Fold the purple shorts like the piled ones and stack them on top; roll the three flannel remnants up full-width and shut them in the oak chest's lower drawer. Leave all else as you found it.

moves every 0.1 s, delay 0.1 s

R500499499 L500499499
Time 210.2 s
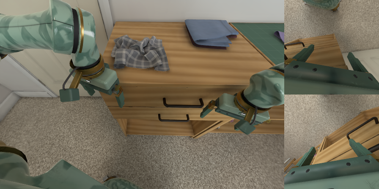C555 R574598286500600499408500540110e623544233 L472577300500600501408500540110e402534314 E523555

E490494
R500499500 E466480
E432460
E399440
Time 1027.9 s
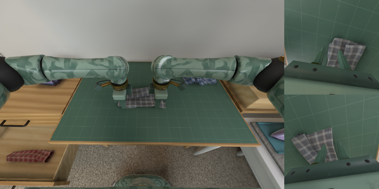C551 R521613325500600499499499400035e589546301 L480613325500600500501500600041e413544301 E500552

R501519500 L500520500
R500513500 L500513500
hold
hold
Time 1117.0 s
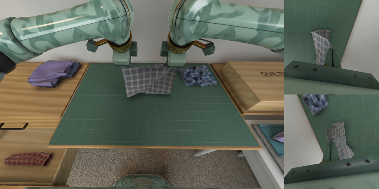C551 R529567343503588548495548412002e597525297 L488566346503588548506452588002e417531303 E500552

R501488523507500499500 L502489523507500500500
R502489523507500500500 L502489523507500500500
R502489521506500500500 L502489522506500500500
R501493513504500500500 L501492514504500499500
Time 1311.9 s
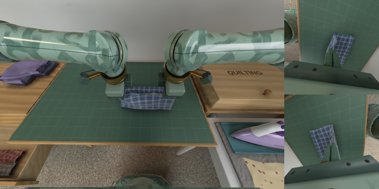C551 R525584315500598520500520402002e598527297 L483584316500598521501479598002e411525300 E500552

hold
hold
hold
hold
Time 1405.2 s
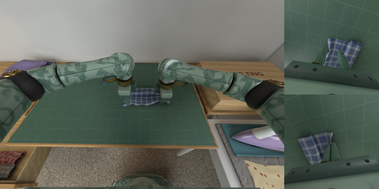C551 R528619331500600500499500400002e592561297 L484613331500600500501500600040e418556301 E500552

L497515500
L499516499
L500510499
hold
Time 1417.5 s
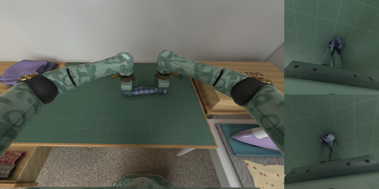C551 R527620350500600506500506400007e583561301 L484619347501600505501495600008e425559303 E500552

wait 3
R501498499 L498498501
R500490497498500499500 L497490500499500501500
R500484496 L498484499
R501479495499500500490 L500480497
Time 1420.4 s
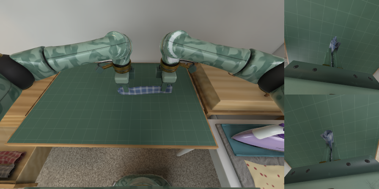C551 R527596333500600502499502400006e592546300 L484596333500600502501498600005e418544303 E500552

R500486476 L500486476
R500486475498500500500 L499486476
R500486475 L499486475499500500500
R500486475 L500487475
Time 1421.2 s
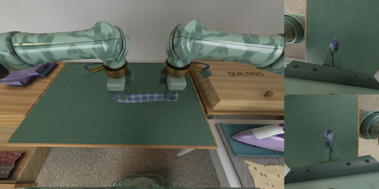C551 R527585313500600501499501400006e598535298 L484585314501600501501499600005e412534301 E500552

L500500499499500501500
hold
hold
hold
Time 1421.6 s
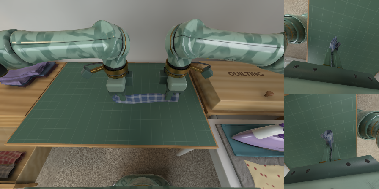C551 R527585313500600500499500400006e598534298 L484584313500600500501500600005e412532301 E500552

L499500500 B499502500
B498507500
B496514500
B494521500
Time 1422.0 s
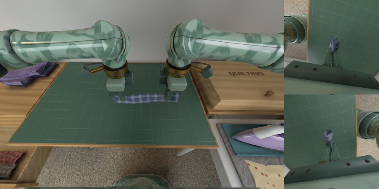C551 R527585313500600500499500400006e598534298 L483585313500600500501500600005e412533301 E500552

B492527500
B491533499
B489538499
B488543499
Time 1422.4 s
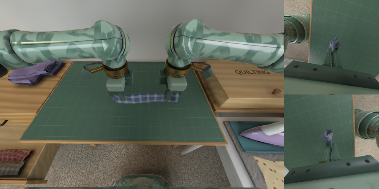C551 R527585313500600500499500400006e600534298 L483585313500600500501500600005e414533302 E500552

B486548500
B485551500
B485554500
B484556499
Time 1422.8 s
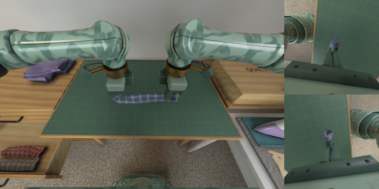C551 R527585313500600500499500400006e601534299 L484585313500600500501500600005e415533302 E500552

B484557499
B483557499
B484557500
B484556500
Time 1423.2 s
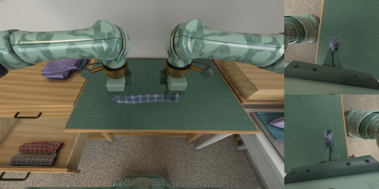C551 R527585313500600500499500400006e601534299 L484585313500600500501500600005e415533302 E500552

B485554499
B485552499
B486548500
B487543500
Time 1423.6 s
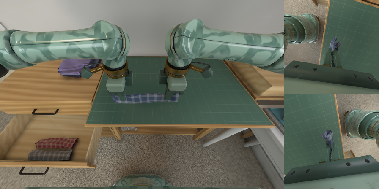C551 R527585313500600500499500400006e601534299 L484585313500600500501500600005e415533302 E500552

B489539499
B490534499
B492528500
B494521500
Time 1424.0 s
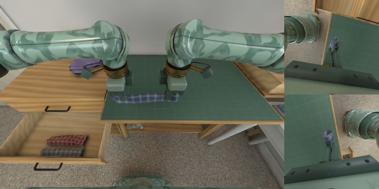C551 R527585313500600500499500400006e600534298 L484585313500600500501500600005e414533302 E500552

B496514500
B498508500
B499504500
B500507500
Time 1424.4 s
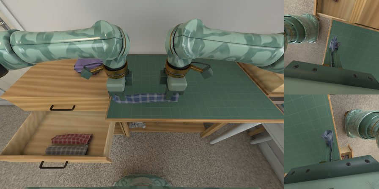C551 R527585313500600500499500400006e598534298 L484585313500600500501500600005e412533301 E500552

B500513500
B500521500
B500529500
B500536500
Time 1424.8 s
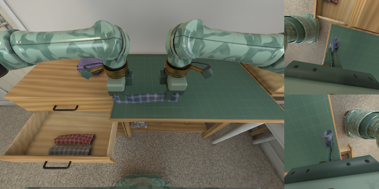C551 R527585313500600500499500400006e600534298 L483585313500600500501500600005e413533301 E500552

B500542500
B500548500
B500553499
B500557499
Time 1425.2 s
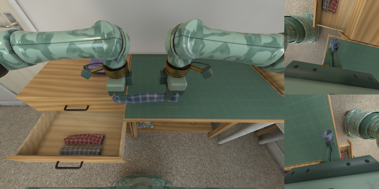C551 R527585313500600500499500400006e601534298 L483585313500600500501500600005e415533301 E500552

B500561500
B500564500
B500567500
B500568500
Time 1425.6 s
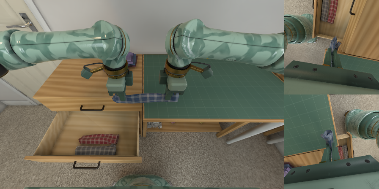C551 R527585313500600500499500400006e601534298 L483585313500600500501500600005e415533301 E500552

B500567500
B500566499
B500565499
B500563500
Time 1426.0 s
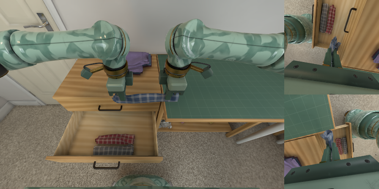C551 R527585313500600500499500400006e602534298 L484585313500600500501500600005e416533301 E500552

B500560500
B500556500
B500552500
B500546500
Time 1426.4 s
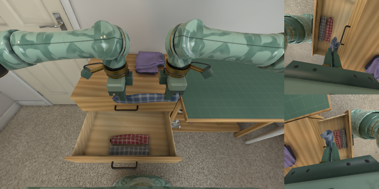C551 R527585313500600500499500400006e601534298 L484585313500600500501500600005e415533301 E500552

B500540500
B500534500
B500528500
B500521500
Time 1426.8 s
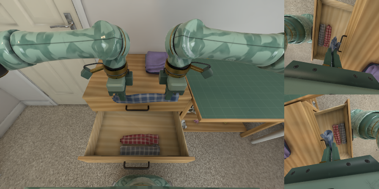C551 R527585313500600500499500400006e600534298 L484585313500600500501500600005e414533301 E500552

B500513500
hold
hold
hold
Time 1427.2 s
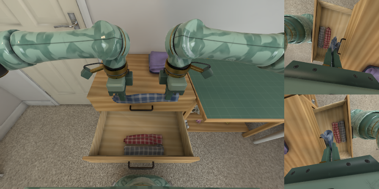C551 R527585313500600500499500400006e598534298 L484585313500600500501500600005e412533301 E500552

hold
hold
hold
hold
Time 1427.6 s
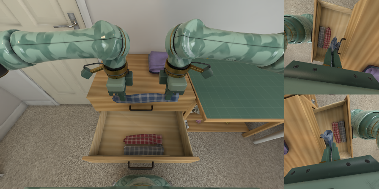C551 R527585313500600500499500400006e598534298 L484585313500600500501500600005e412533301 E500552

R500514497501500500500 L500513496501500500500
R499528494502500500500 L499528493502500500500
R499535492503500500500 L499535492503500500500
R500534492503500500500 L499533492504500500500
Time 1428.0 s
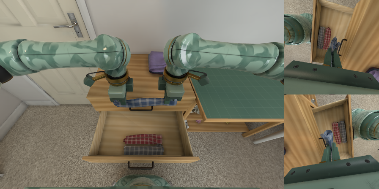C551 R527592311500600502499502400006e598538298 L483592311500600501501499600005e412536301 E500552

R500534492503500500500 L499533491
R500534492503499500500 L499534491503500500500
R499534492503499500500 L499534492503500500500
R500534493503500500500e500528494 L499534492503499500500e499528494
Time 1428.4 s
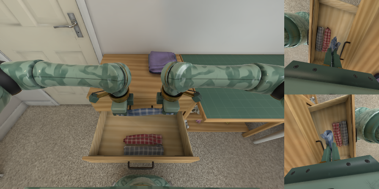C551 R526607308500600506500506400006e599548297 L483607308500600506501494600005e411546300 E500552

R500534492503500500500e499529493 L499534492503499500500
R500534492503500500500 L499533491504500500500
R499534492503500499500 L499533492504500500500
R500534493503500499500 L499533493503500500500
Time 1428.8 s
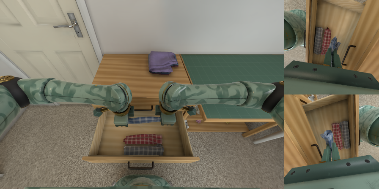C551 R526621305500600510500510400006e599560294 L483621305500599510500490599005e411558298 E500552

R500534498504500500500 L499534497503500500500
R501534503504500500500 L500533502504500500500
R501533506504500500500 L500533505505500500500
R500532506504500500500 L500532506505500500500
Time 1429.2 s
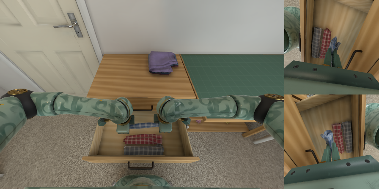C551 R526636305500599515500515401006e598569290 L483635304500599515500485599005e411568294 E500552

R500533506505500500500 L499533506504500500500
R501533506505500500500 L499533506504500500500
R501533506504500500500 L500533506504500500500
R501532506504500500500 L500532506505500500500
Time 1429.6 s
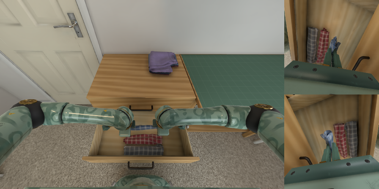C551 R526650307500598520500520402005e596577286 L482649307499598520499480598005e413576291 E500552

R501533506504500500500 L500532506505500500500
R501532506504500500500 L500532506504500499500
R501530508504500500500 L500530507503500499500
R501528510 L499528509
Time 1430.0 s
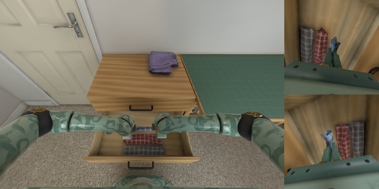C551 R526664309500597525500525403005e593584283 L483663309500597525499475597005e415583287 E500552

R501527510 L499527510502500500500
R501527510501500500500 L499527510
R501527510 L500527510
R501525509501500500500 L500524510501500500500
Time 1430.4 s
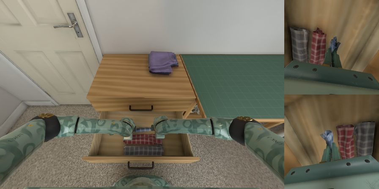C551 R526675313500596526500526404005e589589281 L482675313500596527499473596005e419588284 E500552

R501516507 L499515507
L499505503
hold
hold
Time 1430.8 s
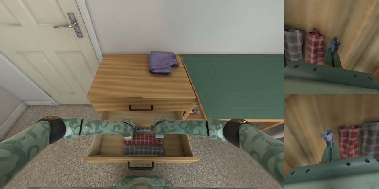C551 R526681315500596527500527404005e586591280 L483681315500596527499473596005e422590283 E500552

R501505501 L500505502
R501511502 L499511503
R500514502499500500500 L499514502499500501500
R500513503 L499513503
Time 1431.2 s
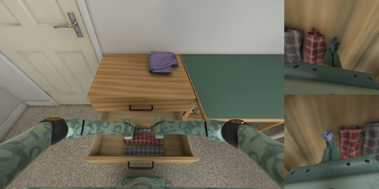C551 R526684315500596527500527404005e584592280 L482684315500596527499473596005e424591283 E500552

R501511504 L500510504
R500508505 L499508506
R500507506 L500507506
R501506507 L500506507
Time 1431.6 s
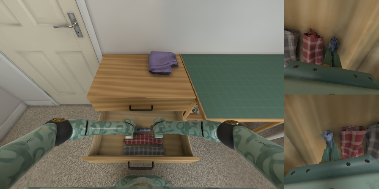C551 R526689317500597526500526403005e581593280 L482688317499597526500474597005e427593282 E500552

R501506506 L499506507
R500506506 L499506506
L499504503
hold
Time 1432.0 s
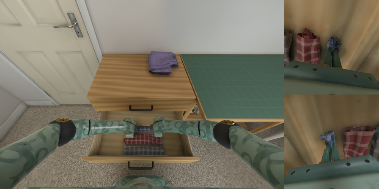C551 R526691320500597526500526403005e578594280 L483691320499597526500474597005e430593282 E500552

R501500500
hold
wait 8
R501500500500500499510 L500500501500500500510
R501499501500500499519 L500499501500500500519
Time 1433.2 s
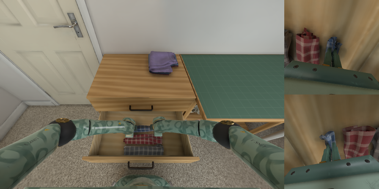C551 R526691320499597526500526403009e578594280 L482691320499597526500474597005e430593282 E500552

R499498501 L501498501
R499496500 L501496500
R499490497e506494503 L500490497e494494504
R500484495501500500504 L500484495501500500505
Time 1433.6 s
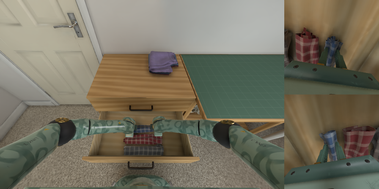C551 R526690320500597526500526403024e578594280 L482690320499597526499474597024e430593282 E500552

R500481494 L500481494
R500480493501500500500 L500480493501500500500
R500475491 L500475490
R500469488 L500470487
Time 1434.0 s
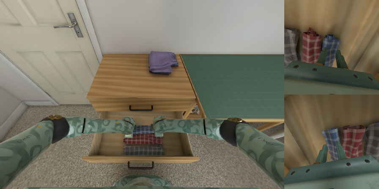C551 R526682317500596527500527404028e583591281 L482682317500596528500472596029e425590284 E500552

R500466486 L500466485
R500469486500500500500 L500468486
R500480491 L500480491
hold
